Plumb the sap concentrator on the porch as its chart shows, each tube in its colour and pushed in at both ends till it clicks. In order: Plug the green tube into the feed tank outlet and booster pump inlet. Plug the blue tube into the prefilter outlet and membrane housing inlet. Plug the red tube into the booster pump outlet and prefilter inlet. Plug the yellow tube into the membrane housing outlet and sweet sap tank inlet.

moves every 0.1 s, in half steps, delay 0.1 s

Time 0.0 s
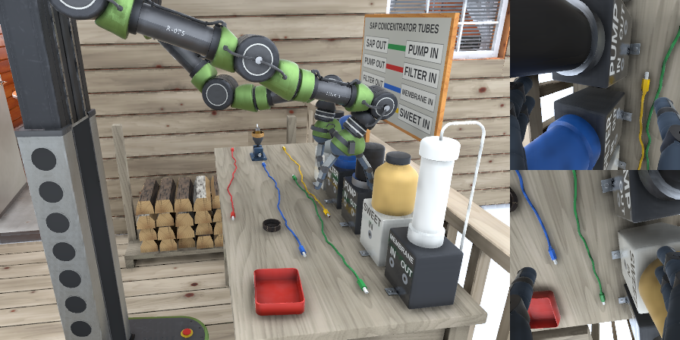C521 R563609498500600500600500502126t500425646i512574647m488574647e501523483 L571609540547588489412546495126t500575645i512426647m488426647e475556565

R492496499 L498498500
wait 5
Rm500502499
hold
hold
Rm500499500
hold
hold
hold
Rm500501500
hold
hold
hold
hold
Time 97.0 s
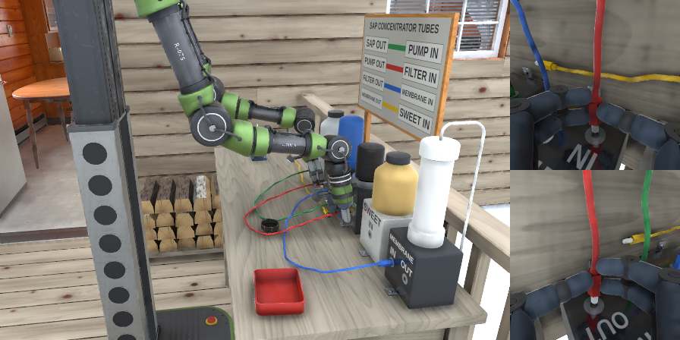C521 R564642515508587548476455586003t500490627i512510630m488510632e474561487 L558642572522587455500546589004t500510626i512489631m488489631e463561589

R512498501 L512498501
R516498501 L514498503
R520498501 L518496505
R520496503 L518496503
L516496503500500498500
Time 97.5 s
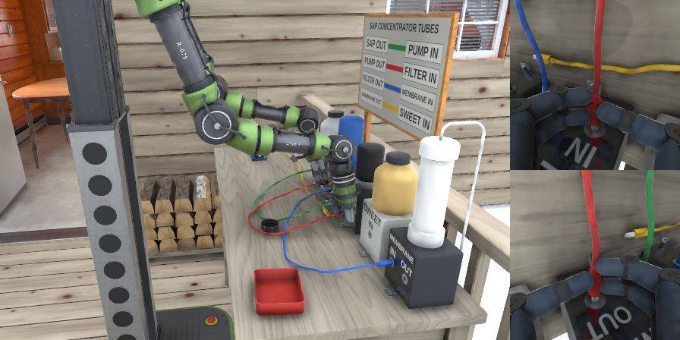C521 R567642515508587548476455586003t500490626i512510630m488511632e477560488 L561642573521587455500545589004t500510626i512489631m488489631e466560589

hold
hold
hold
R516496503 L516494503
R524494504 L524494504
R534494506 L534492504
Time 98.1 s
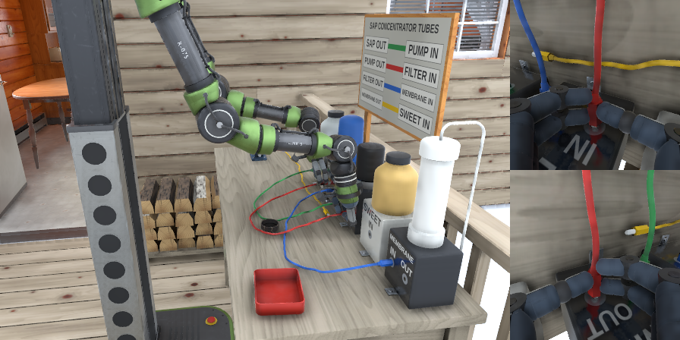C521 R568642515508587548476455586003t500490626i512510630m488511632e479559488 L562642573521587455501545589004t500510626i512489631m488489631e468559589

R542492505 L540492505
R549492507 L546492505
R551492507 L551492507
R545494507 L542494505
R540492505 L540492503
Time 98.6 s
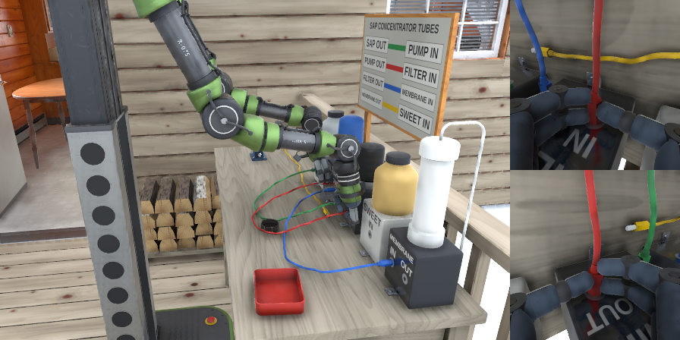C521 R570642516507588548476455586003t500490626i512510630m488511632e483557489 L564642573521587456500545589004t500510625i512489631m488489632e473557589

R526494504 L524494502
R508498503 L508498499
R498500502 L498500500
R492500502 L492502499
R494502502 L492502499
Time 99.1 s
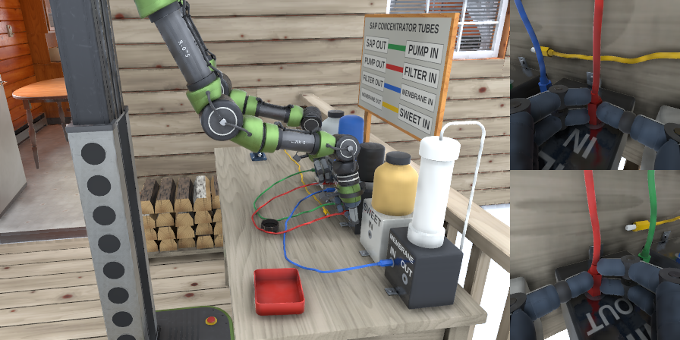C521 R570642516508587548476455586003t500490626i512510630m488511632e481559488 L564642573522587456500545589004t500510625i512489631m488489632e470558589

hold
R496500502
hold
hold
hold
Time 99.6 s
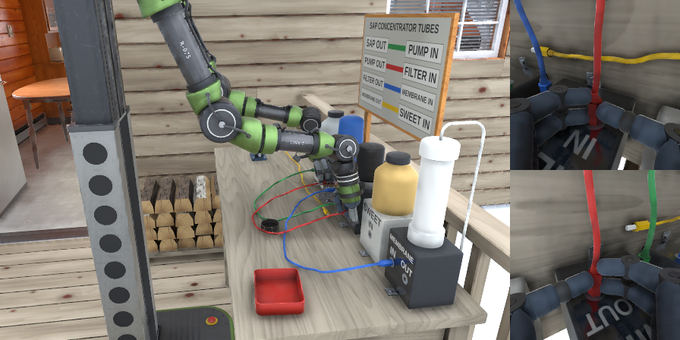C521 R570642516509587548476455586003t500490626i512510630m488510632e479559488 L563642573522587456501545589004t500510625i512489631m488489632e469559589

Rt500514490i500488492m500485489 Lt500487491i500513491m500514490
Rt500499499i500502498m500500496 Lt500502500i500499497m500500496
Rt500488503i500512501m500511499 Lt500513504i500489500m500489499
Rt500485504i500513501m500513499 Lt500515504i500488500m500487499
Rt500485504i500512501m500513500 Lt500515505i500488501m500488501
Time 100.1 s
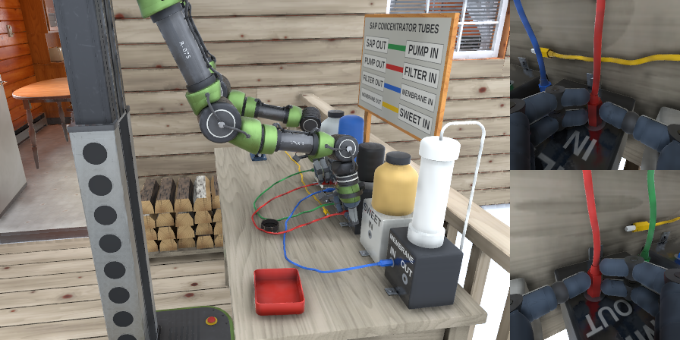C521 R569642516509587548476455586014t500484627i512516630m488515630e479559488 L563642573522587455501545589015t500516627i512484630m488484630e468559589

R498500500t500493501i500505500m500506500 Lt500506501i500495500m500495500
Rt500499500 Lt500501500m500499500
R498496498m500499500 L498496502
R491478489 L489478511
R485458479500504500500t500501500 L477456521500496502500t500499500
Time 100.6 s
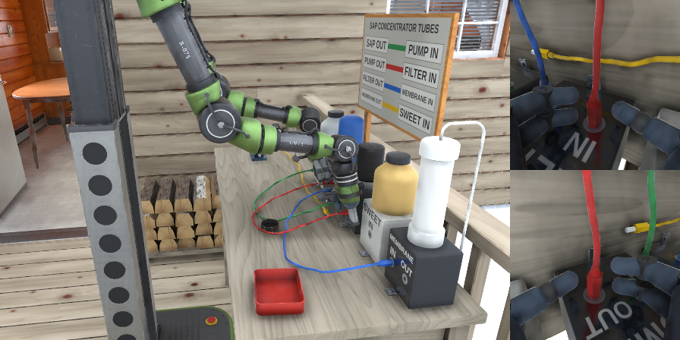C521 R569642516509587548476455586031t500475630i512523630m488523630e479559488 L563642573522587455501546589032t500525629i512476630m488477630e468559589

R479448483498512500500 L466442532502486504500
R476448496496520500500 L460440541502474508500
R474454508496526500500 L459444545503464512500
R475458514496528500500 L463448546501462512500
R477460513496528500500 L469452546501460512500
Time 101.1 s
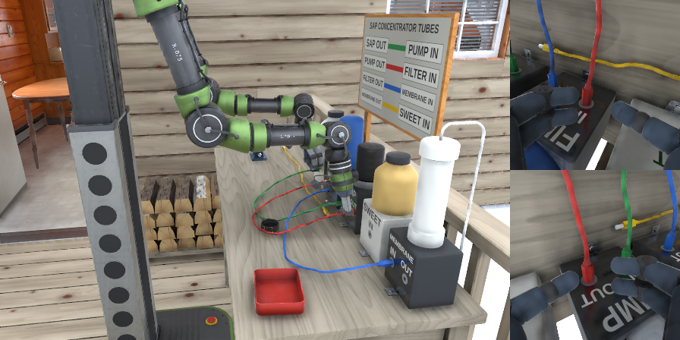C521 R565632514515588545487457589030t500476630i512523630m488523630e471562487 L556630581525589460484544588031t500524629i512476630m488477630e459562590

R477464515496528500500 L473458546501460512500
R479464515496530502500 L477462546503460510500
R479468515496530502500 L479468545502460508500
R481470515496528502500 L483474545502460508500
R481472515498526500500 L485478545500460506500
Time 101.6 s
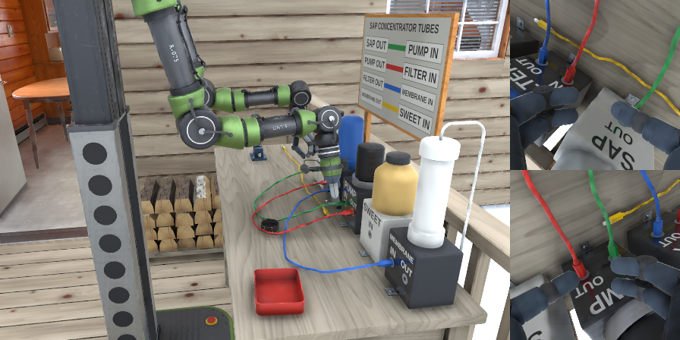C521 R560624517523590538508460591030t500476630i512523630m488523630e466563487 L550622592529591470455541579031t500524629i512476630m488477630e456563592

R485478515498522500500 L490484539502466504500
R489484511500518500500 L492490531502472504500
R492490506500512500500 L495496516502484502500
L499496508
L498498502500498500500
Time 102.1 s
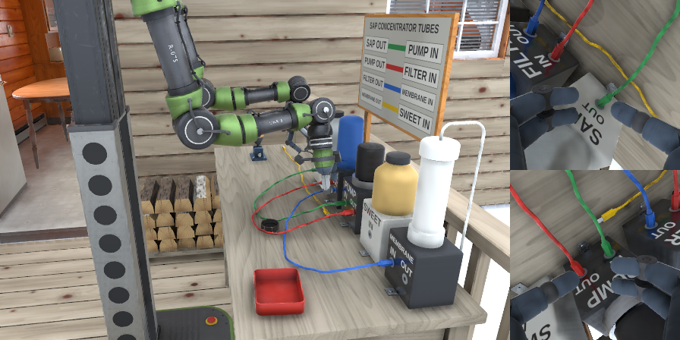C521 R558620519528590533521461590030t500476630i512523630m488523630e464563488 L549619599532592477438539568031t500524629i512476630m488477630e455563593

hold
hold
hold
B500505500
B500513500
B500523500
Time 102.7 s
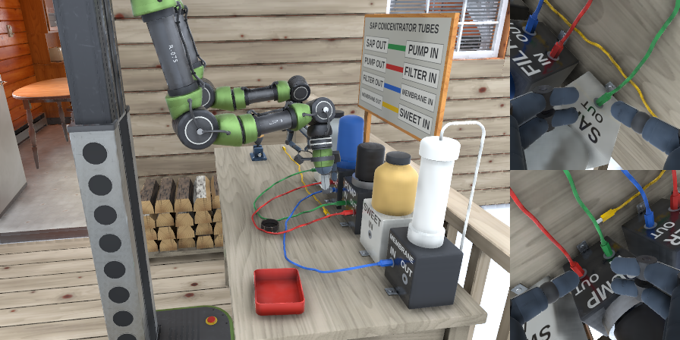C521 R558620520528590533521460589030t500476630i512523630m488523630e464563488 L549619600532592477438538568031t500524629i512476630m488477630e455563594

B501533500
B501542500
B501548500
B500554500
B501559500
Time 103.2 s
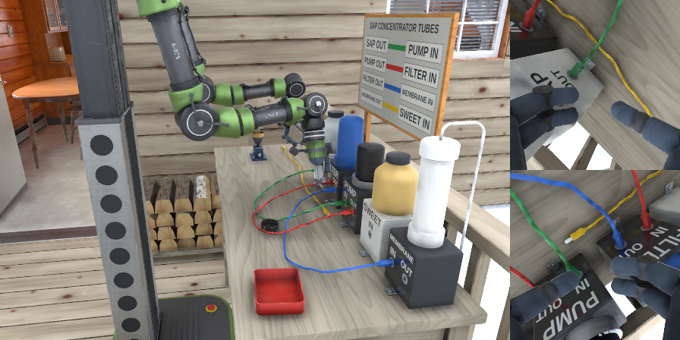C521 R556620541528590533521460589030t500476630i512523630m488523630e463563507 L547619621532592477438539568031t500524629i512476630m488477630e454563612

B501562500
B501564500
B500565500
B501564500
B501561500
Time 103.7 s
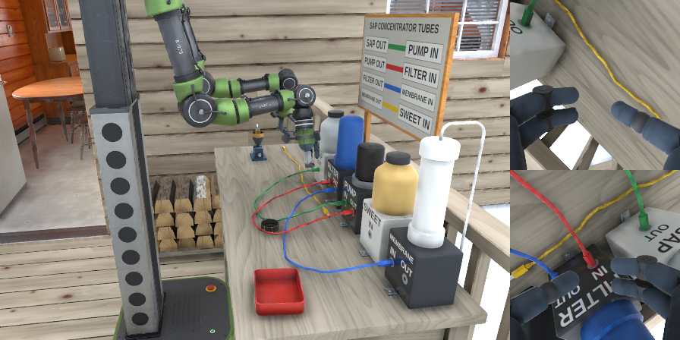C521 R552620575528590533521460589030t500476630i512523630m488523630e459563540 L543619654532592477438539568031t500524629i512476630m488477630e450563645

B501558500
B500553500
B501546500
B501538500
B500529500
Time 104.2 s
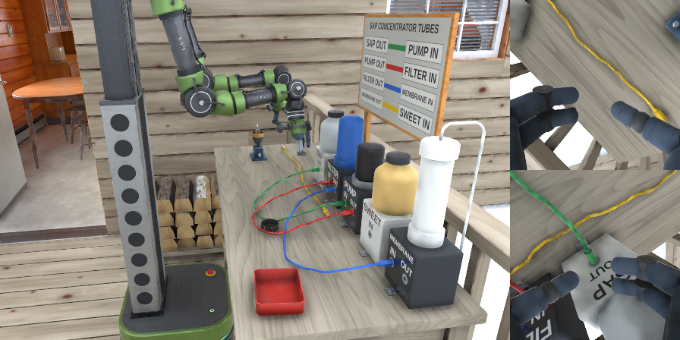C521 R549620604528590533521461590030t500476630i512523630m488523630e456563569 L540619683532592477438539568031t500524629i512476630m488477630e447563675

B500520500
B500511500
hold
hold
hold
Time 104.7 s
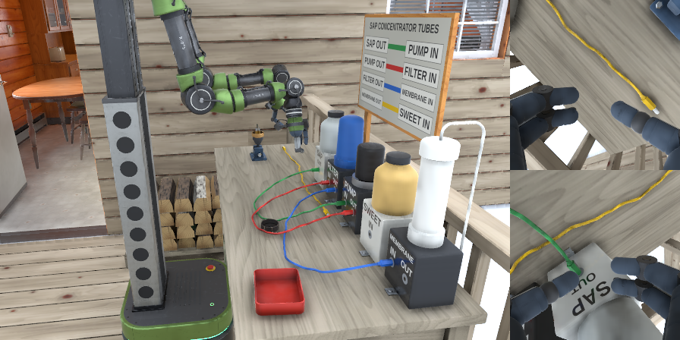C521 R549620611528590533521461589030t500476630i512523630m488523630e455563579 L539619690532592477438539568031t500524629i512476630m488477630e446563684

hold
hold
hold
R498504502 L498504502
R498516498e502518500 L498516498e502518500
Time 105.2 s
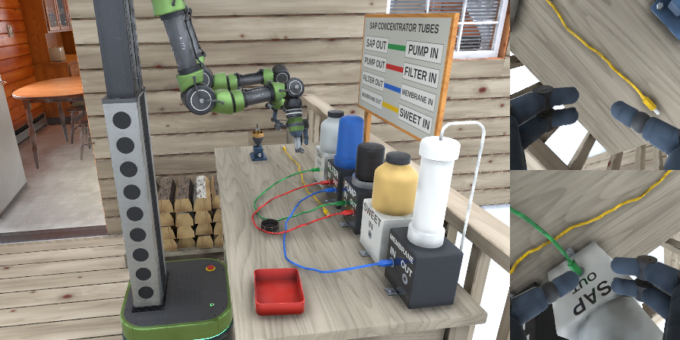C521 R549620610528590533521461589030t500476630i512523630m488523630e455563579 L539619690532592477438539568031t500524629i512476630m488477630e446563684

R498534498e502536500 L498534498e502536500
R498548498e502550500 L498546498e502550500
R498548500e502552500 L498548500e502552500
R498538500e502542500 L498538500e502542500
R498522500e502526500 L498522500e502526500
